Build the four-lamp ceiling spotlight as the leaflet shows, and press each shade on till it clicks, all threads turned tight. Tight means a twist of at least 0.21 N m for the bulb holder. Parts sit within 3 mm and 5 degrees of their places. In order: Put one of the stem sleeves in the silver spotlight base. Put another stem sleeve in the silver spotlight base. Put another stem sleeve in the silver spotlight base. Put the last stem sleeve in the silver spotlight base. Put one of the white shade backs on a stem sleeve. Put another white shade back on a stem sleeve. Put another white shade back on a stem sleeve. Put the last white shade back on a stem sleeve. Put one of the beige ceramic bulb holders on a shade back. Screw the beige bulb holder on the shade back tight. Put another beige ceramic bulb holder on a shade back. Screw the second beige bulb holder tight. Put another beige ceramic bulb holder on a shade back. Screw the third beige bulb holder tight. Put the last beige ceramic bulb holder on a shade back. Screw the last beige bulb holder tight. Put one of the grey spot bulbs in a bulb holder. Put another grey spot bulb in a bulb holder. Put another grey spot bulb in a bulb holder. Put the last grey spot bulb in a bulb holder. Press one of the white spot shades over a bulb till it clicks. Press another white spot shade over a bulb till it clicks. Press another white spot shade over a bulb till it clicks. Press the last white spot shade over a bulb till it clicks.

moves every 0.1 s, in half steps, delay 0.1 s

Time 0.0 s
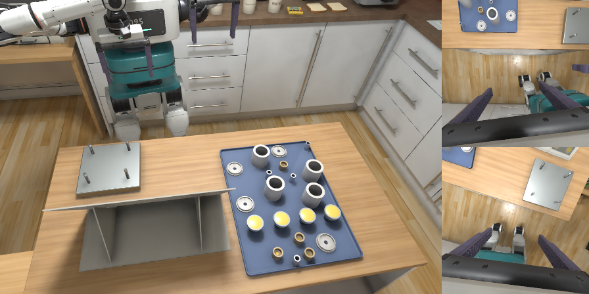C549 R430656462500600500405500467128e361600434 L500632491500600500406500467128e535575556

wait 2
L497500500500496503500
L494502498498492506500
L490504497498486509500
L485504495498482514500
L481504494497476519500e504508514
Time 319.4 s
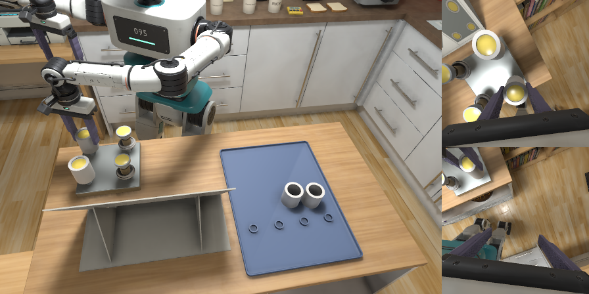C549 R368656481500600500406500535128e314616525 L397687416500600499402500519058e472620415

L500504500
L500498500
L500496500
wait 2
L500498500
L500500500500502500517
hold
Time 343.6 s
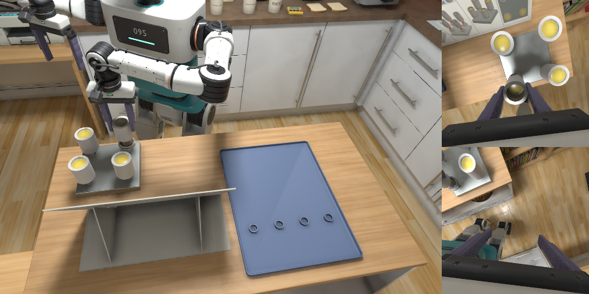C549 R368656480500600500406500535128e314616525 L428680422500600500400500496057e501620408

L500530500
L500514500
L500506500
L500502500
hold
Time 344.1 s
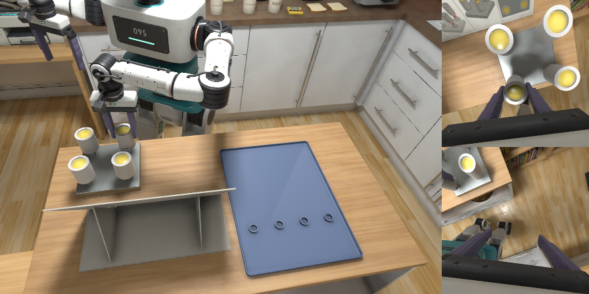C549 R368656480500600500406500535128e314616525 L428686422500600500400500496057e501623408

hold
L500510500
L500520500
L500526500
L500532500
L501532498
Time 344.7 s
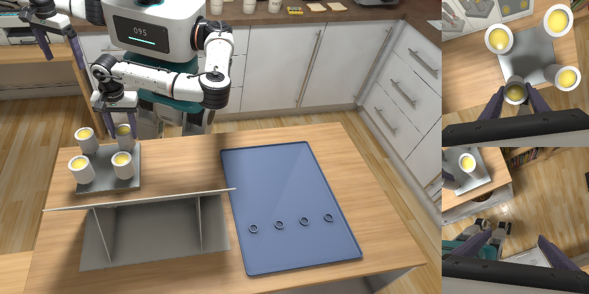C549 R368656481500600500406500535128e314616525 L428687422500600500400500496057e501623408

hold
hold
hold
L500520500
L500510500
L500504500
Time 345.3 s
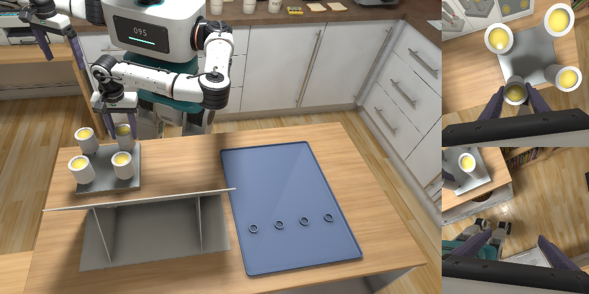C549 R368656480500600500406500535128e314616525 L428687422500600499400500495057e501624408

L500498500
L500496500
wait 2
L500498500
L500500500500500500518
L500502500
hold
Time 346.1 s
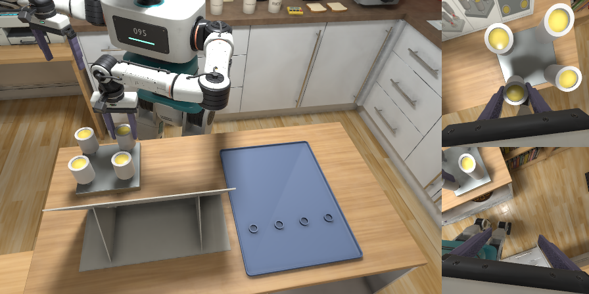C549 R368656480500600500406500535128e314616525 L428687422500600499400500495067e501624408

hold
L502498501
L500480500
L498458499e497470503
L497434495
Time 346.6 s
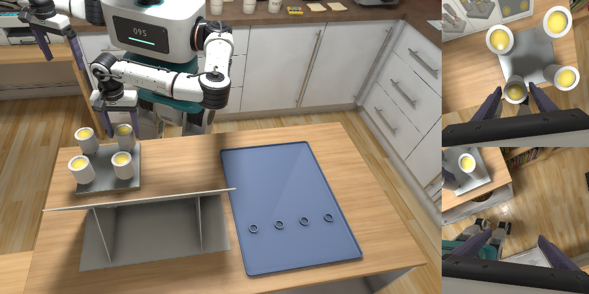C549 R368656480500600500406500535128e314616525 L427683422500600499400500495075e501621408

L494416489
L484410478
L478420470
L476448466
L479474469
